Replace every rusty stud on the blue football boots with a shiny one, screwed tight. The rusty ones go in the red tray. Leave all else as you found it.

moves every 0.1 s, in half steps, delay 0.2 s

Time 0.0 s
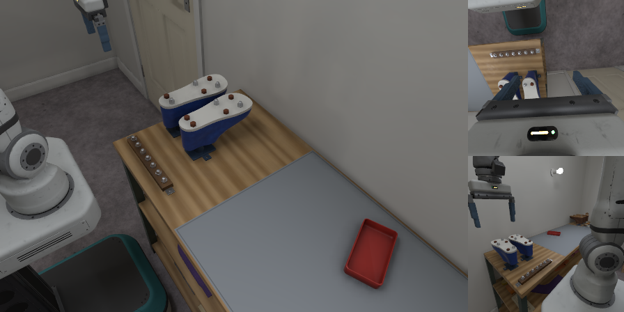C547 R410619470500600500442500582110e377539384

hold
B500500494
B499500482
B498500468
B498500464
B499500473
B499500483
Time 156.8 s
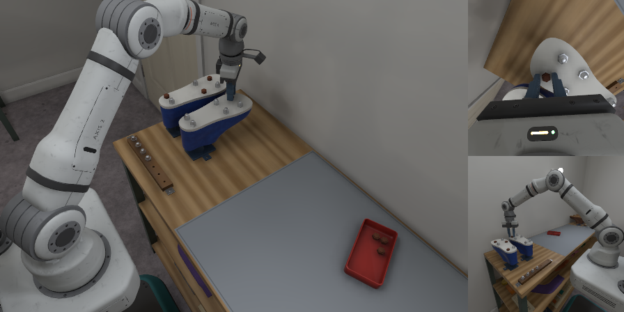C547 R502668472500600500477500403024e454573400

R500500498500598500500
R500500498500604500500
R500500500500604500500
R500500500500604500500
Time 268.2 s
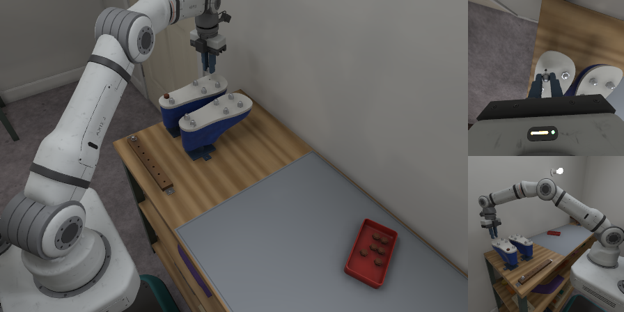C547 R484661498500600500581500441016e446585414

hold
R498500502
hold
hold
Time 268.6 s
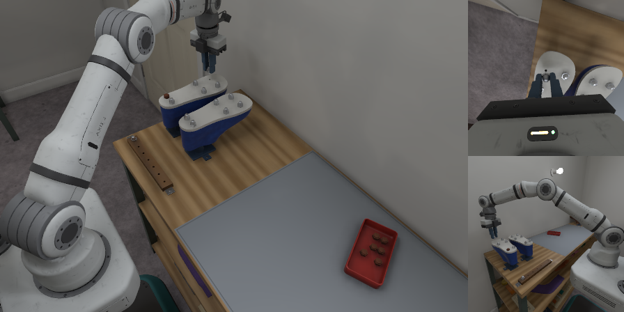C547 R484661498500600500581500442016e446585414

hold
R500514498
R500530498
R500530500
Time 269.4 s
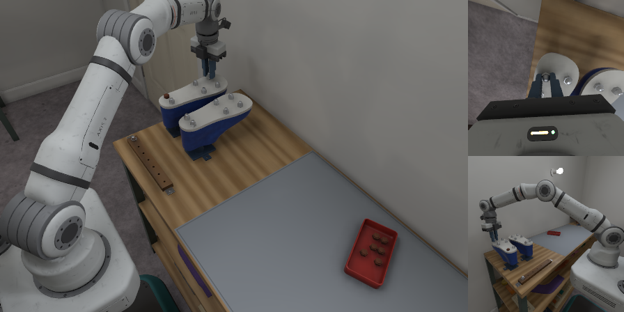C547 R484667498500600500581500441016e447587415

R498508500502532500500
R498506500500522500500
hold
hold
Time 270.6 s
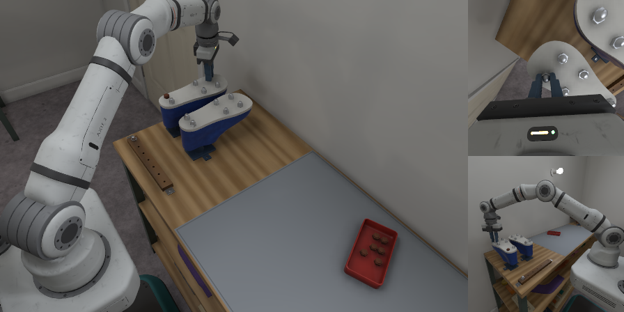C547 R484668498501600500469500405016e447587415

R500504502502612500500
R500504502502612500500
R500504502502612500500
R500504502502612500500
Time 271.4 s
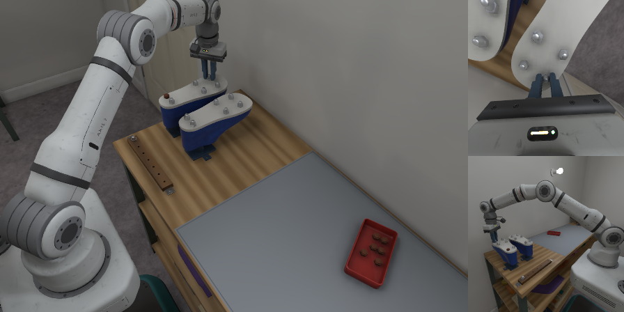C547 R484668498500600500408500540016e447587415

R500502502502612500500
R500502502500612500500
R500502502500612500500
R500502500502612498500
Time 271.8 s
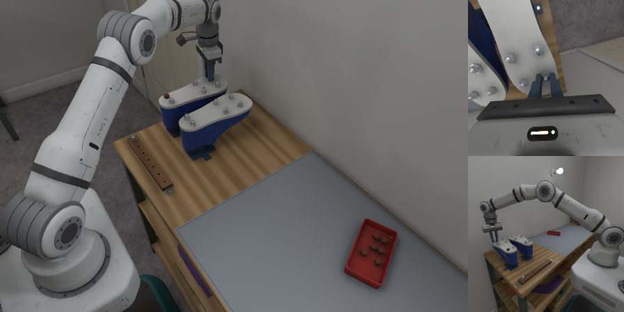C547 R484668498500600500468500595016e447587415

R500502500502612498500
R500502500500612500500
R500502500500612500500
R500502500502612500500
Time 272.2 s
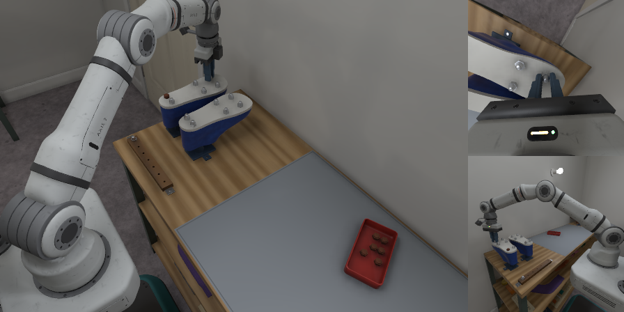C547 R484668498500600500549500587016e447587415

R500502500502610500500
R500502500500604500500
R500502500500566500500
hold
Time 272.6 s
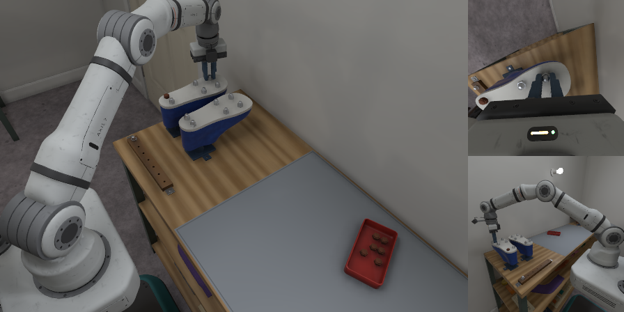C547 R484668498500600500597500523016e447587415

hold
R500500500500500500500
hold
R500502500500500500510
R500502500500498500508
R500502500500494500500
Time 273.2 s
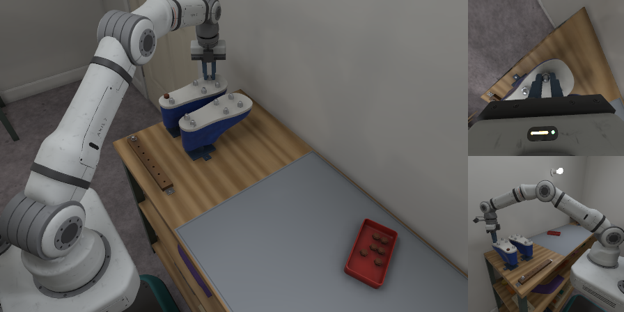C547 R484668498500600500600500504016e447587415

R500500500500490500500
R498498500500480500500
R500498500500460500500
R500500500500438500500
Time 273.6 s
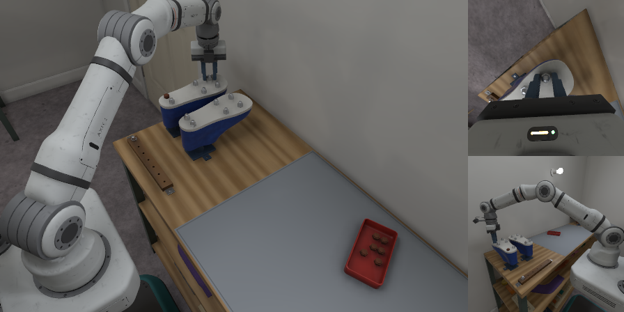C547 R484669498500600500600500510024e447587415

R500500500500418500500
R500498500500404500500
R500498500500396500500
R500500500500394500500
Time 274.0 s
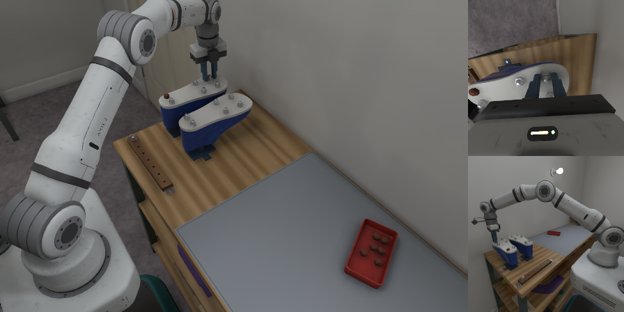C547 R484669498500600500582500557024e447587415

R500500500500394500500
R498500500500396500500
R498500500500396500500
R500498500500394500500
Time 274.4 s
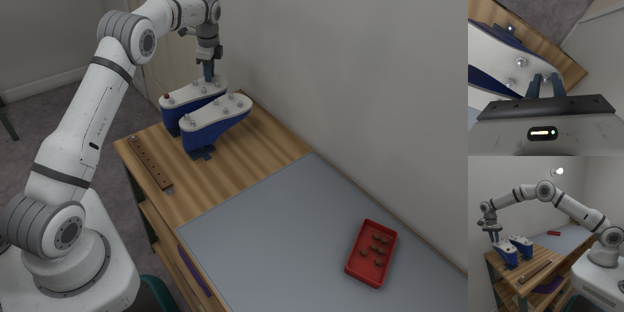C547 R484669498500600500517500598024e447587415

R500498500500394500500
R500500500498396500500
R500500500498396500500
R500500500500394500500
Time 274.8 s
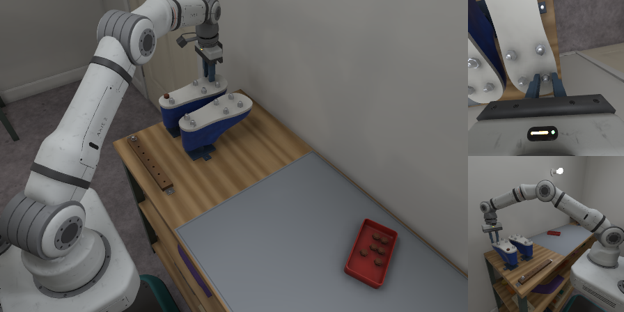C547 R484668498500600500443500582024e447587415

R500500500500394500500
R500498500500396500500
R500500500500396500500
R500500500500394500500
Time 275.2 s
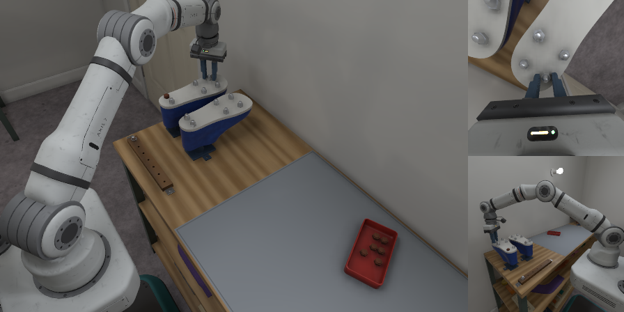C547 R484668498500600500401500517024e447587415

R500500500500394500500
R498500500500398500500
R500500498500410500500
R500498500500426500476
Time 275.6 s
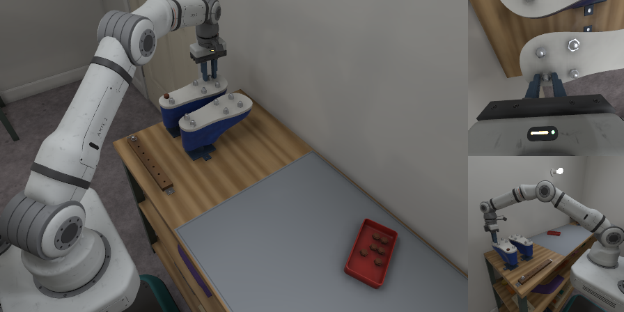C547 R484669498500600500413500450024e447587415

R500500500500454500500
R500500500500482500500
R500500500500506500500
R500500500500526498500
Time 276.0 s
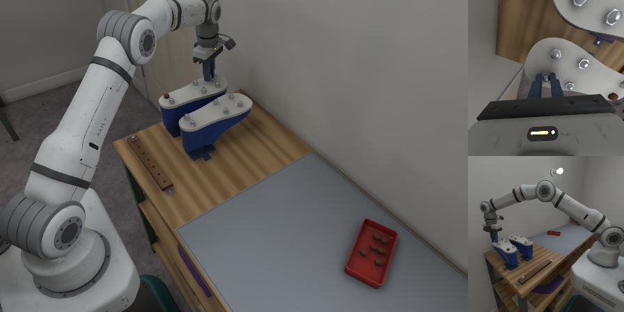C547 R483668498500600500452500412016e447587415

R500500500500560498500
R500500500500592500500
R500500500500606500500
R500500500500608500500
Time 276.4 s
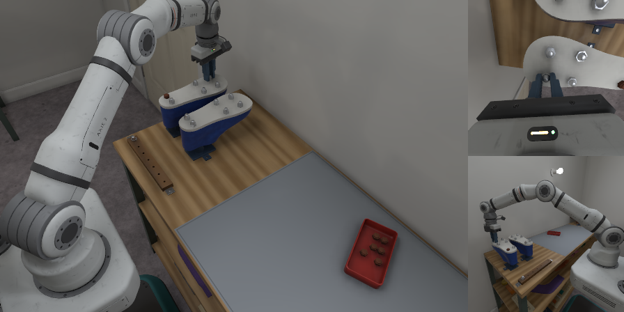C547 R483668498500600500427500431016e447587415

R500500500500610500500
R500500500500610500500
R500500500500610500500
R498500500500608500500
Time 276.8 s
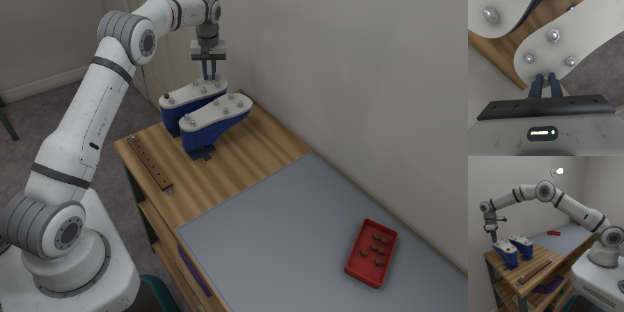C547 R484669498500600500400500506016e447587415

R498500500500608500500
R498500500500610500500
R498500500500610500500
R498500500500608500500
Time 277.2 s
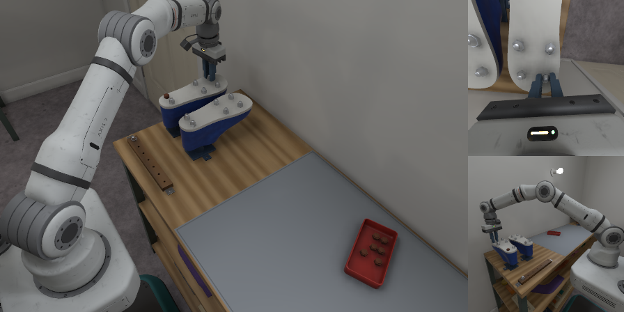C547 R484669498500600500436500577016e447588415

R498500502500608498500
R498500502500610498500
R498500502502610500500
R498500502502610500500
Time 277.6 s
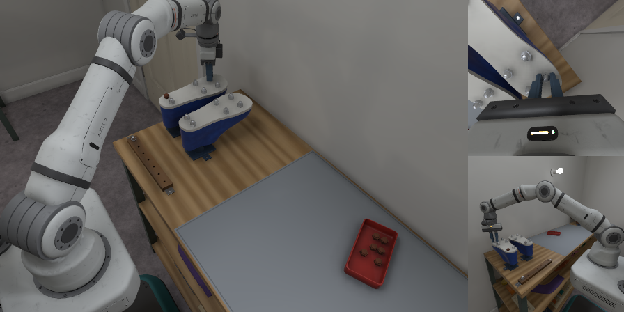C547 R484669498500600500512500599016e447587415

R498500502502608500500
R498500502502608500500
R497500504500610500500
R497500504500602498500
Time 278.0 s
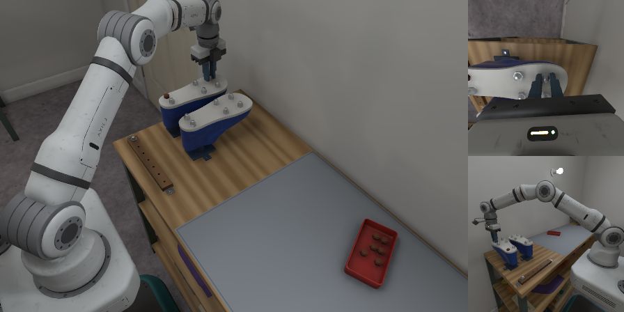C547 R484669498500600500580500559016e447587415

R499500504502564498500
hold
hold
hold
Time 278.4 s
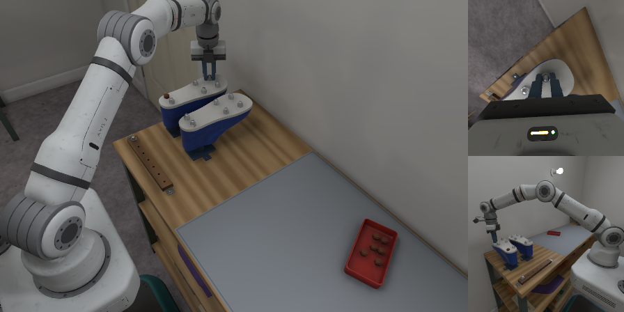C547 R484669498500600500600500504016e447587415

R499500504502498500510
R499500504502494500508
R499500504500488500500
R500498500500480500500
R500498500500460500500
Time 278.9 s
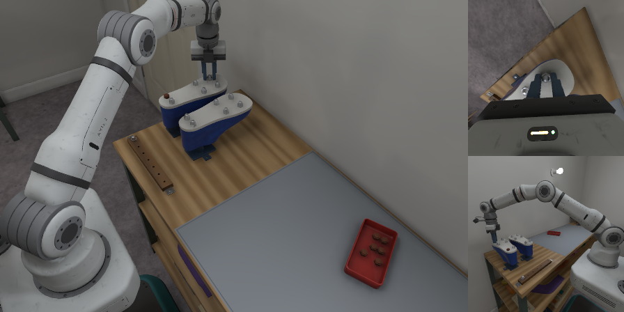C547 R484669498500600500600500505020e447587415

R500498500500438500500
R500500500500414500500
R500500500500398500500
R500500498500392500500
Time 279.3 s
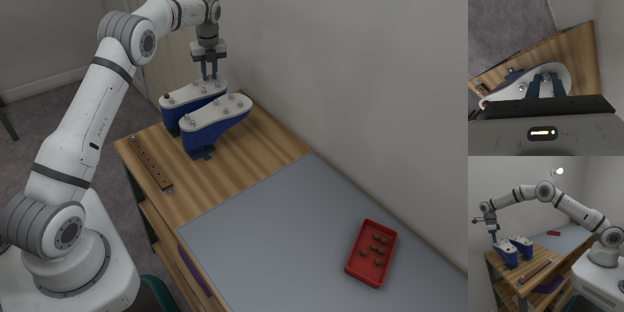C547 R484669498500600500594500534024e447588415

R498500500500390500500
R500498500500388500500
R500498500500388500500
R500500500500388500500
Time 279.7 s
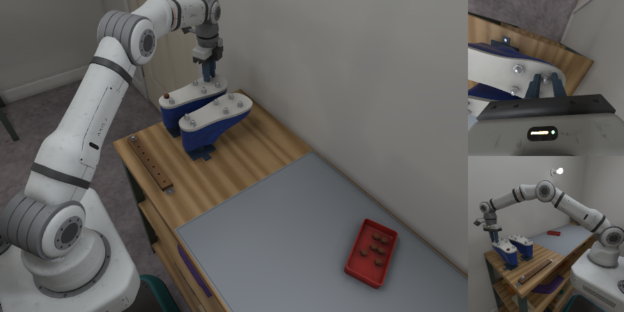C547 R484669498500600500542500591024e447587415

R500500500500390500500
R500500500498390500500
R500500498498388500500
R498500500500388500500
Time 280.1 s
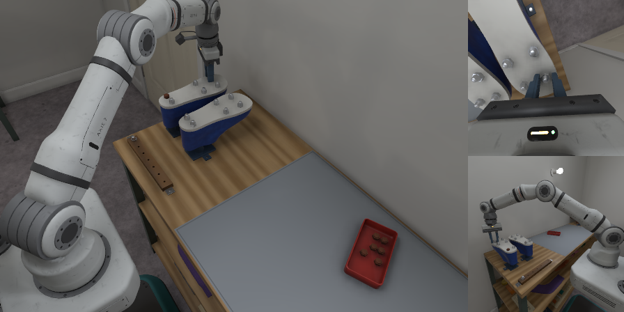C547 R484669498500600501461500592024e447587415

R500498500500392500500
R500498500498406500500
R500500500498426500476
R500500500500454500500
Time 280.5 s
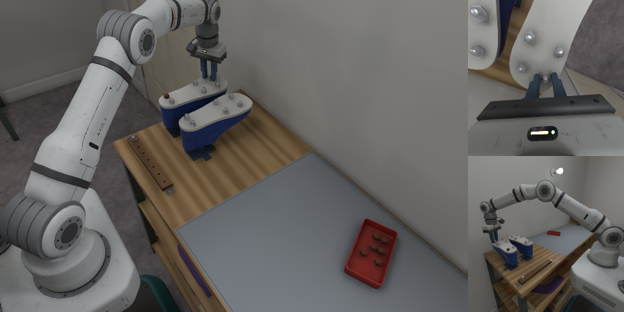C547 R484668498500600501406500534024e447587415

R500500498500480500500
R500500498500504500500
R498500500500526500500
R498500500500562500500
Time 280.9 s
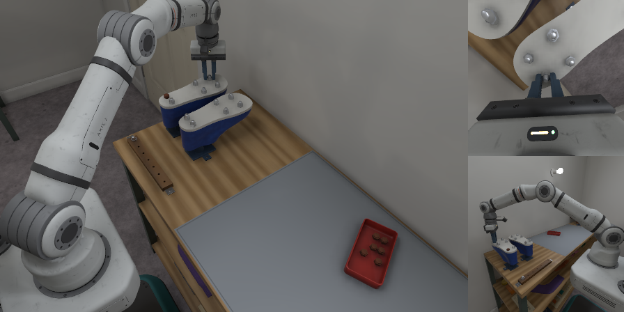C547 R484669498500600500400500497016e447587415

R498500500500592500500
R498500500500606500500
R498500500500608500500
R498500500502608500500
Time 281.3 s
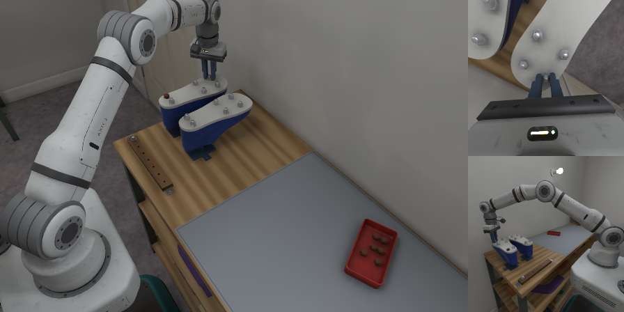C547 R484669498500600500404500529016e447587415

R498500500502608500500
R498500500500608500500
R496500501500610500500
R496500501502610500500
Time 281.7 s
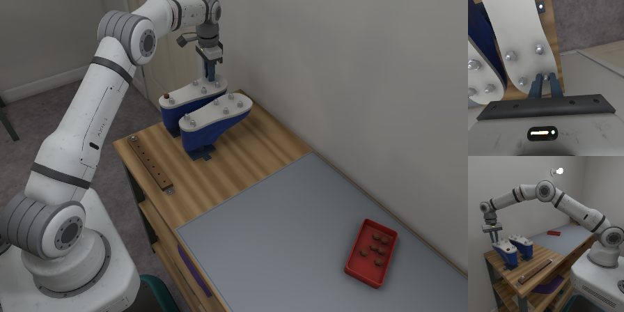C547 R484669498500600500454500589016e447587415

R496500501502608500500
R498500502502608500500
R497500504502608500500
R497500504502608500500
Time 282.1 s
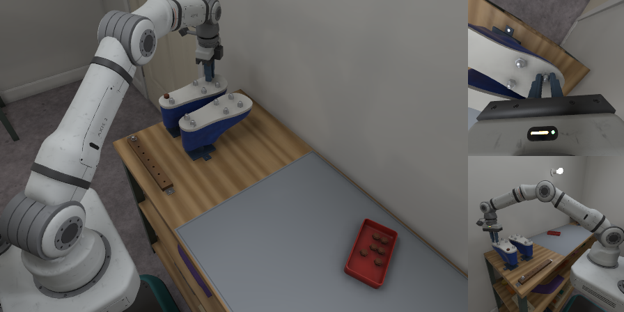C547 R484669498500600500533500595016e447587415

R497500504502604500500
R497500504500588498500
R499500504500566498500
R500500502502538500500
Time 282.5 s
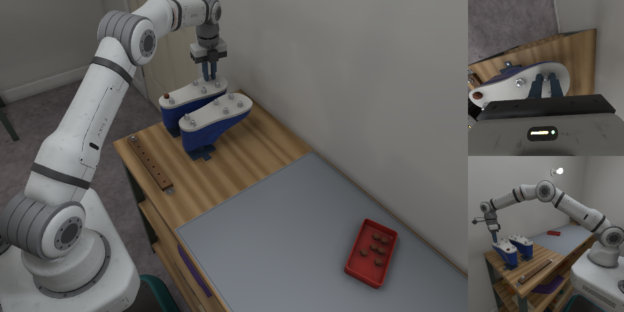C547 R484669498500600500590500543016e447587415

hold
hold
R500500500500502500510
R500500500500502500508
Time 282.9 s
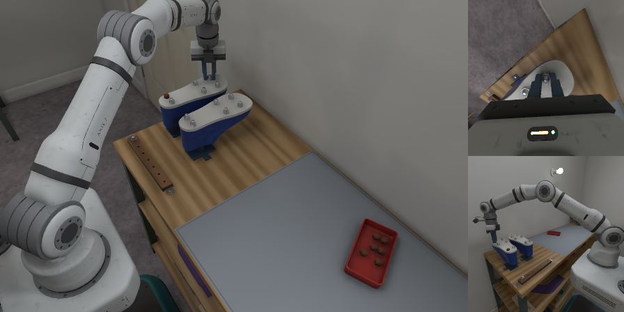C547 R484669498500600500600500505017e447587415

hold
hold
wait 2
R498496500
R498478498
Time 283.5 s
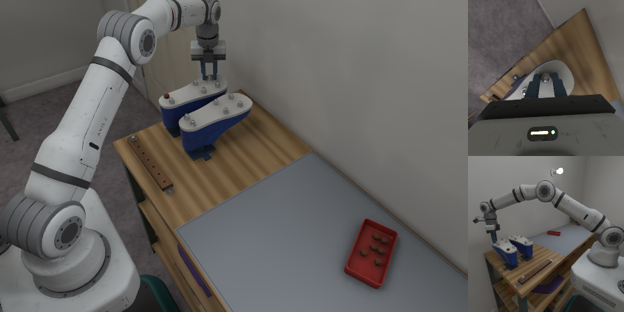C547 R484669498500600500600500505025e447587415

R495460495
R479462484500498500500
R461476470
R441488456500498500500
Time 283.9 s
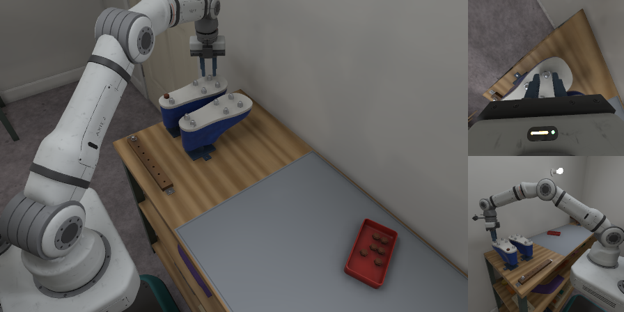C547 R483665498500600500600500504025e446585414

R429494446500496500500
R420498440
R418500439500496500500
R424502442
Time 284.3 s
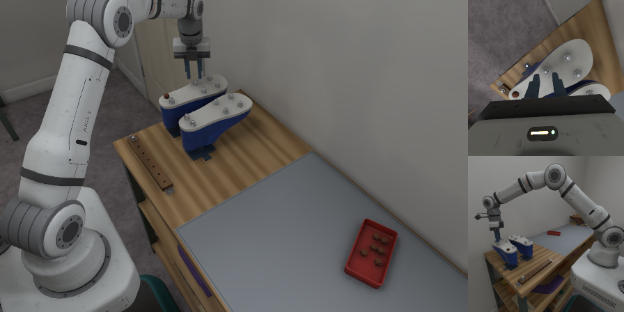C547 R472661489500600501600500507025e439572406

R431502446498498502500
R445504457498498502500
R461504470
R479502484500498500500
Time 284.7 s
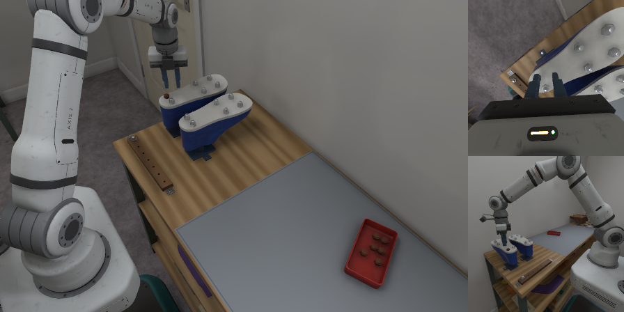C547 R454662475500600500600500509025e430561396

hold
R500500500
hold
R500502500
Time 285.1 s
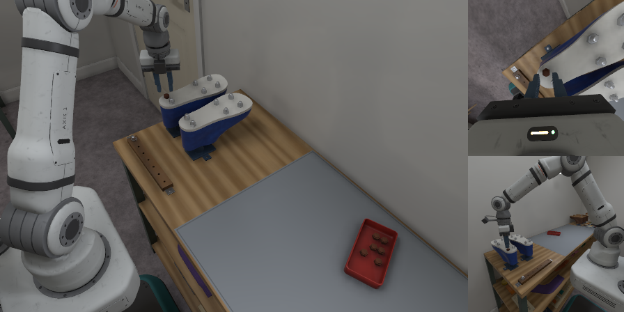C547 R450662472500600500599500510025e428558393

R500512500
R500524500
R500526500
R500522500
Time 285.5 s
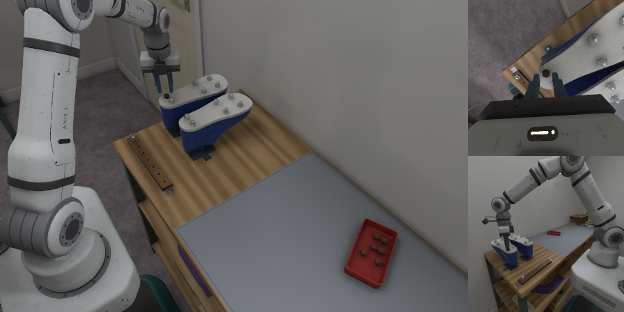C547 R450664472500600500600500510025e428558393

R500516500
R500508500500500500475
R500502500
R500500500500498500500
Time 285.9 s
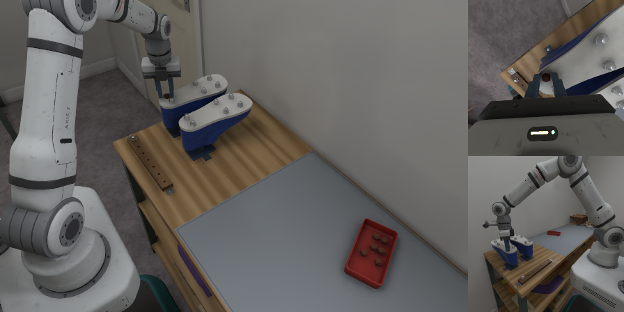C547 R450668472500600500600500510025e428560395

hold
hold
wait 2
R500500500500456500500
R500500500500412500500
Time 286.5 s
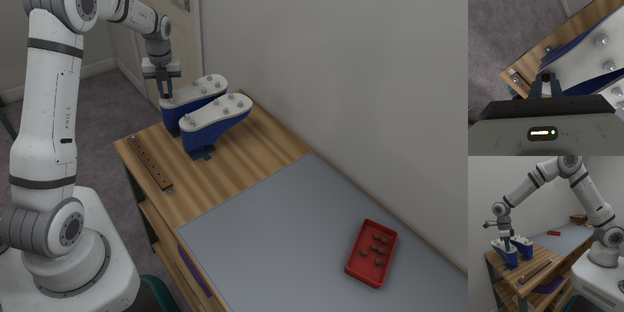C547 R450668472500600500599500510016e429560395

R500500500500396500500
R500500500500396500500
R500500500500394500500
R500500500500394500500
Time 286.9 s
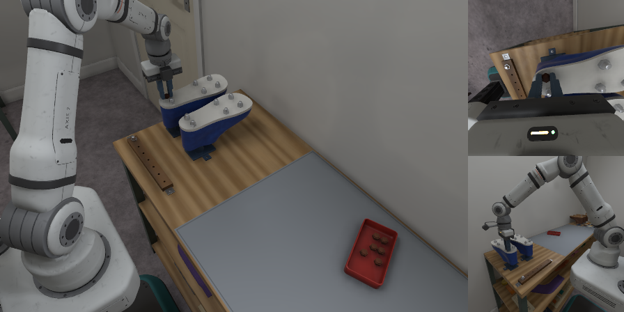C547 R450668472500600500587500550016e429560395

R500500500500396500500
R500500500498396500500
R500500502498394500500
R500500502500394500500
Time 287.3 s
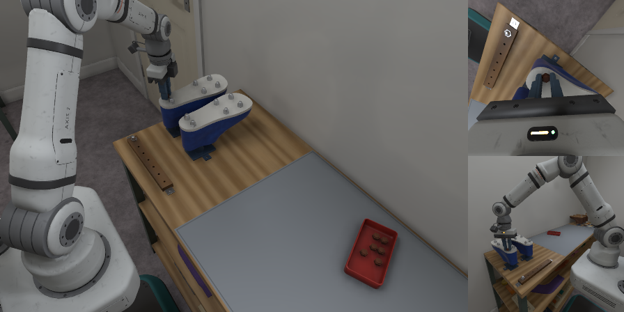C547 R450668472500600500517500599016e429560395

R500500502500396500500
R500500502500396500500
R500500502500394500500
R500500502500394500500
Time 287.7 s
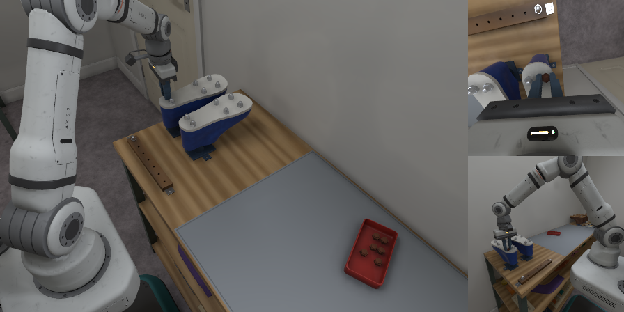C547 R450668472500600500442500582016e429560395

R500500502500396500500
R500500502500396500500
R500498502500396500500
R500498502500394500500
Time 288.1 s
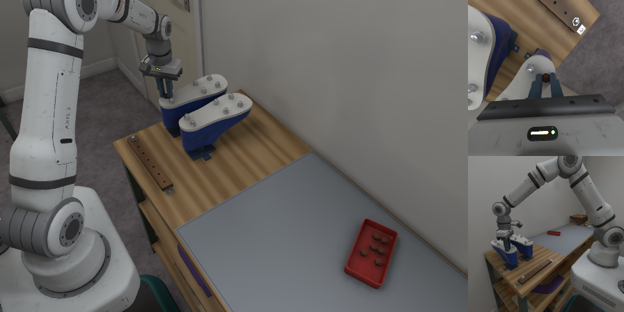C547 R450668472500600500401500517016e429560395

R500498502500394500500
R500498502500396500500
R500498502500396500500
R500498502502394500500
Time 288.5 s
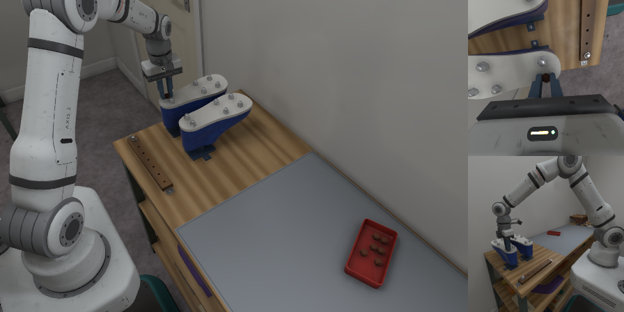C547 R450668472500600500419499442016e429560396

R498498502502394500500
R498498502500396500500
R498498502500396500500
R498498502500394500500
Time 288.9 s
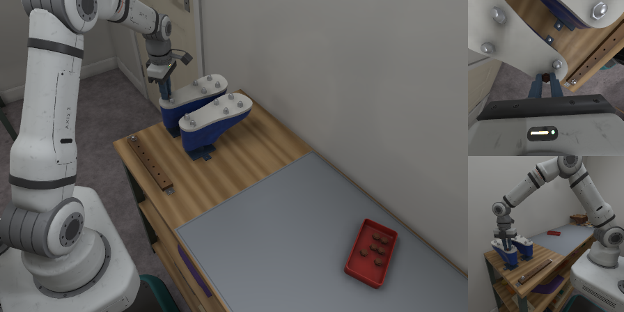C547 R450668472500600500483500401016e429560395

R498498502500394500500
R498498500500402500500
R498498500502440500500
R498498500500478500500
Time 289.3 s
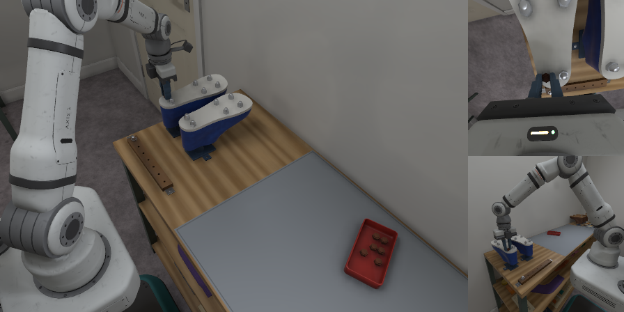C547 R450668472500600500558500419016e429560396

hold
hold
R498498500500502500510
R498498500500506500508
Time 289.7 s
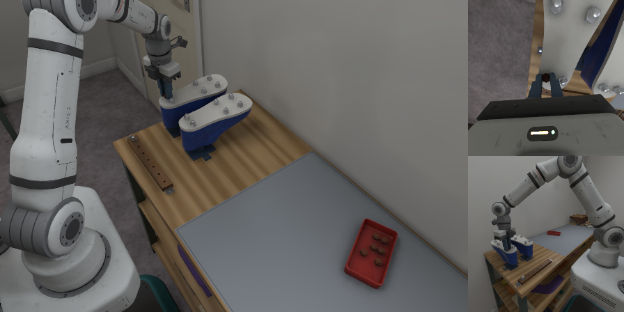C547 R450668472500600500578500437016e428560395

R498498500500512500500
R500498500500520500500
R502500500500540500500
R500500500500562500500
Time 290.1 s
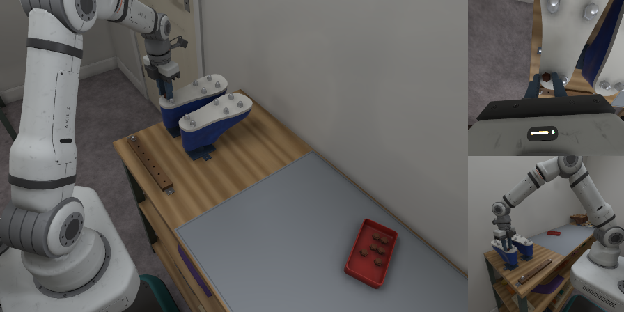C547 R450668472500600500575500434025e428560395

R500500500500582500500
R500500500502598500500
R500500500502604500500
R500500500500604500500
